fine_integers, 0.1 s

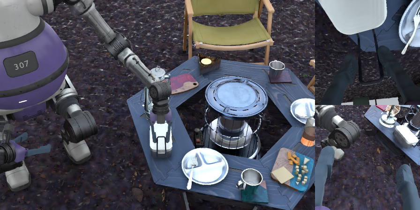R 362 -57 279, -42 78 -46, 88 47 -2, 100. L 470 410 134, 33 -19 -93, 50 87 0, 35. Camera 1378 -132 1280, -64 37 -67, 51 86 -1
36179,-5727,27864,-11003,-18071,-6448,10000,46988,41035,13420,7161,26691,-1421,3505

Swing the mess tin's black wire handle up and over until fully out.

36177,-5734,27850,-11002,-18069,-6450,10000,49515,39503,12895,7037,26185,-1530,3498
